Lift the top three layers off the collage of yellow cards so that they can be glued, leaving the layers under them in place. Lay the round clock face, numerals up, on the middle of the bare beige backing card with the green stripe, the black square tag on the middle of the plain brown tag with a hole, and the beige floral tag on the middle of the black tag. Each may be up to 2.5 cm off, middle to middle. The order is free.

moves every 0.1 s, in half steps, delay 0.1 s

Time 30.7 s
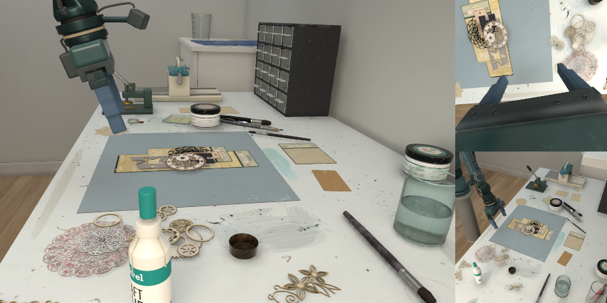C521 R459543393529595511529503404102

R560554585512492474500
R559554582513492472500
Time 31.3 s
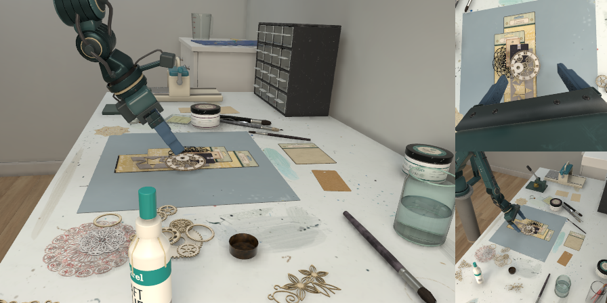C521 R477561419552582525537505407102

R525534533507496487500
R514524518
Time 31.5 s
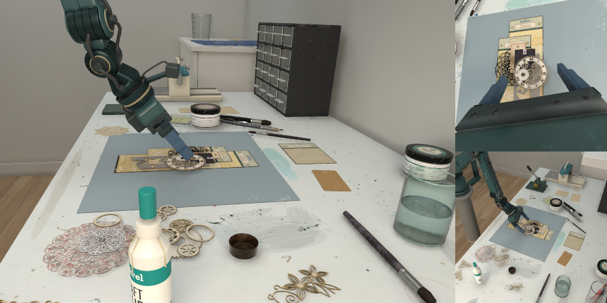C521 R480565423556578528538506408102

R505512506
R503504502501500498500
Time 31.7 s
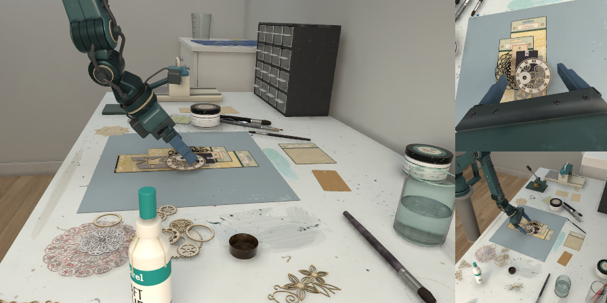C521 R481567425557577529539506408102

hold
hold
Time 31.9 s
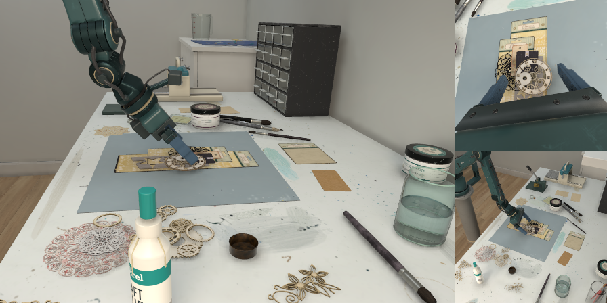C521 R482567425557576530539506408102

R500502500
R500508503
R502516504
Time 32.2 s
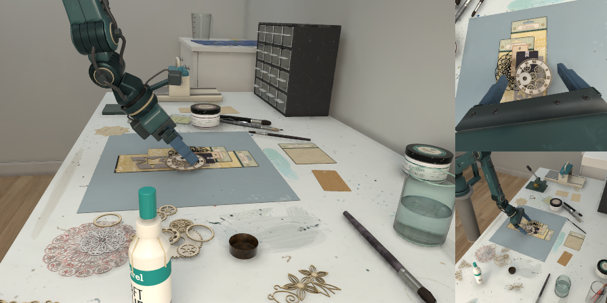C521 R481567425558576530539506408102

R503520502
R502520501
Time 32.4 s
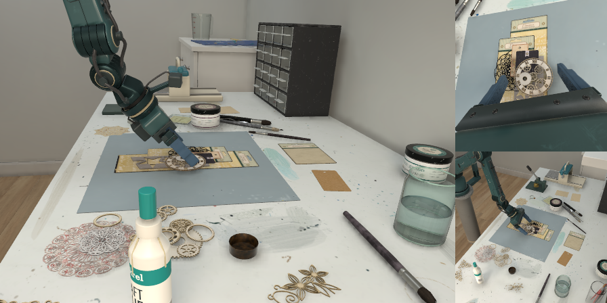C521 R482569425558576530539506408102

R499516502
R499512502
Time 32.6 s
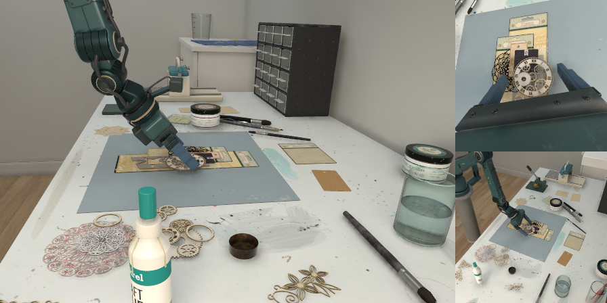C521 R482571426558576530539506408102

R500508500
hold
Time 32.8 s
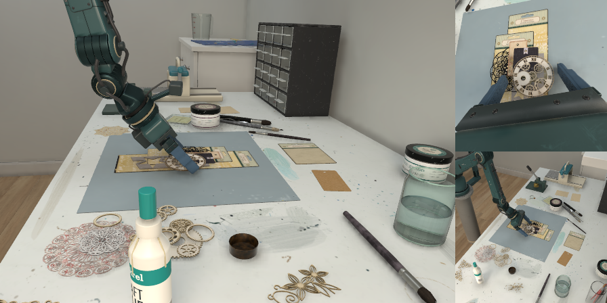C521 R482572426557576530539506408102

R500504500
hold
hold
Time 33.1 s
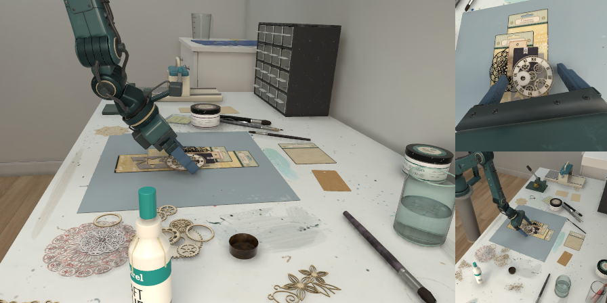C521 R482573426558576529539505408102

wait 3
R500502500499500502500
R500502500497500500483
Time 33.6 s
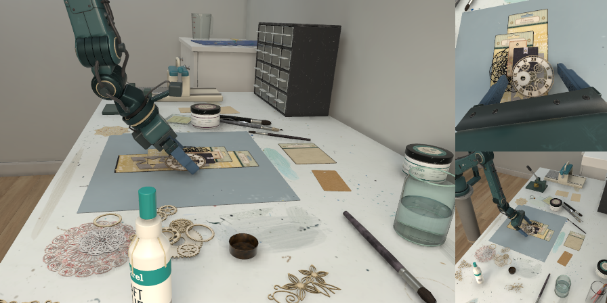C521 R482573426558576529539505408102

hold
hold
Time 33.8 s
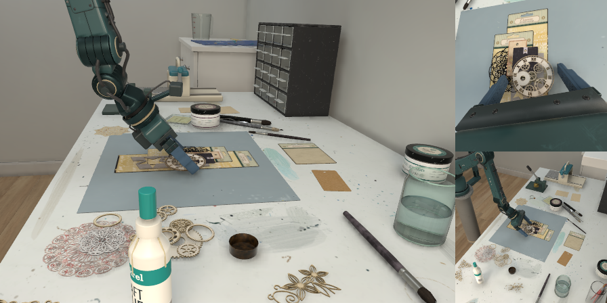C521 R482573426558577528539504408102

hold
hold
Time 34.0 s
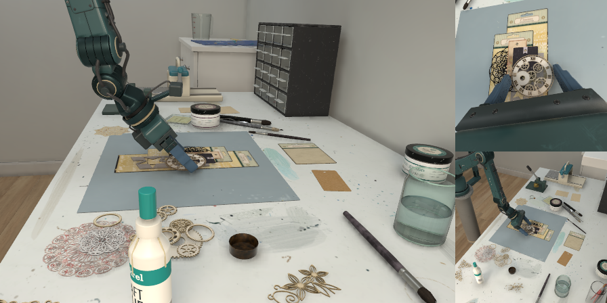C521 R482573426558577528539504408086

R500500500500500500497
hold
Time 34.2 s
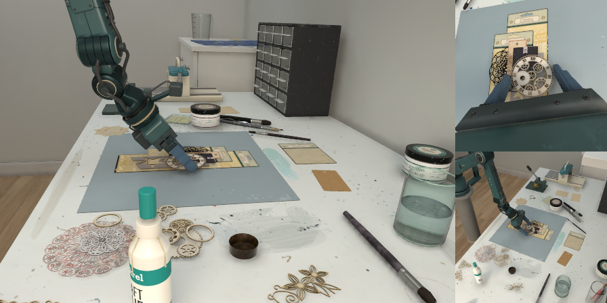C521 R482573426558577528539504408086

hold
hold
R500496500
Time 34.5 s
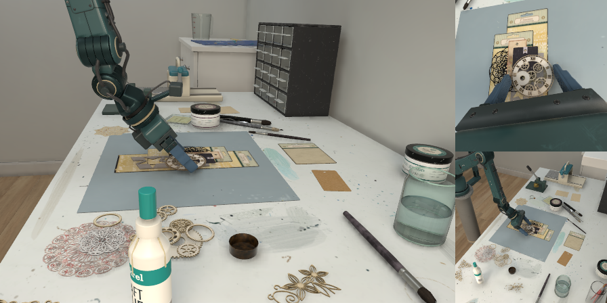C521 R482573426558577528539504408086

R500490500
R500482500
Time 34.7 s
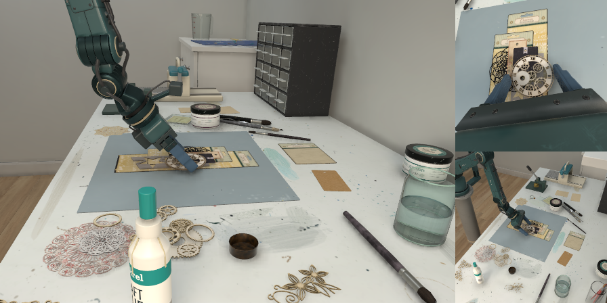C521 R482572426558577528539504408086

R500478500
R500478500
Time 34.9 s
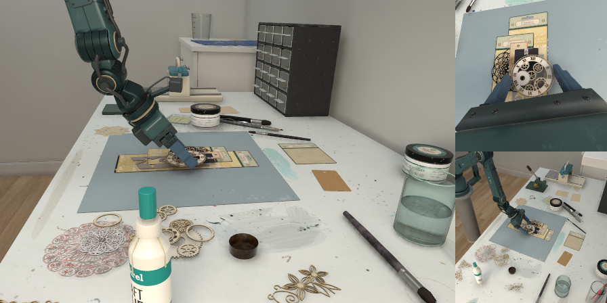C521 R482570426558576528539504408086

R500480500
R500488500
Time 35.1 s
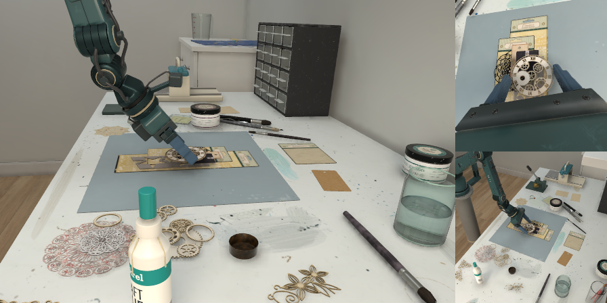C521 R482568426558577528539504408086

hold
hold
